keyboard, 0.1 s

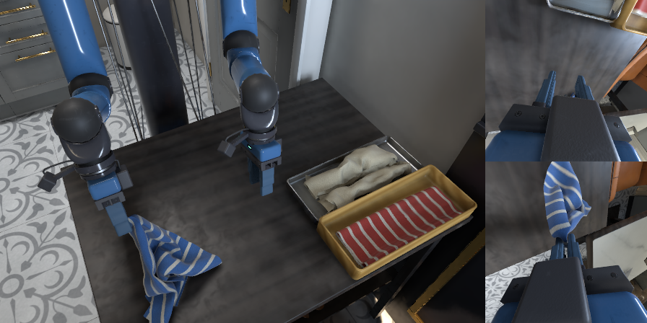R -237 629 379, 18 92 -36, 42 -40 -81, 10. L 38 679 519, 4 97 -25, 46 -24 -85, 39. Base. Camera 790, 0 76 65, 100 1 0

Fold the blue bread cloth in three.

R> a1 r2 w3 x1
